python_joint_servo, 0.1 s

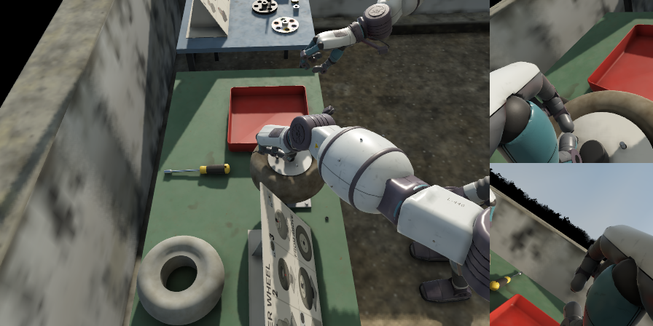R joints 132 80 -120 130 3 -35 89, 695 -289 259, 54 15 -83, 80 21 56, 5, tips 24 40 133, 27 77 135, 9 54 93. L joints 126 35 -110 97 75 -40 44, 805 10 186, -7 -12 -99, -87 49 0, 0, tips 24 -47 132, 28 -69 134, 9 -55 85. Torso joints 422. Base. Camera 840 686 1043, 5 -60 -80, -100 -3 -4
right.servo_j([2.299, 1.392, -2.092, 2.275, 0.050, -0.608, 1.550])
right.gripper.move(0.005)
right.move_thumb(0.024, 0.040, 0.133)
right.move_index(0.027, 0.077, 0.135)
right.move_middle(0.009, 0.054, 0.093)
left.servo_j([2.194, 0.616, -1.914, 1.686, 1.311, -0.692, 0.774])
left.gripper.move(0.000)
left.move_thumb(0.024, -0.047, 0.132)
left.move_index(0.028, -0.069, 0.134)
left.move_middle(0.009, -0.055, 0.085)
torso.move(0.422)
base.move(0.000, 0.000, 0.000)

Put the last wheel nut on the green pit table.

right.servo_j([2.300, 1.392, -2.091, 2.275, 0.053, -0.608, 1.549])
left.servo_j([2.168, 0.614, -1.877, 1.612, 1.579, -0.665, 0.335])
left.gripper.move(0.007)
left.move_thumb(0.024, -0.038, 0.134)
left.move_index(0.026, -0.078, 0.135)
left.move_middle(0.008, -0.055, 0.092)
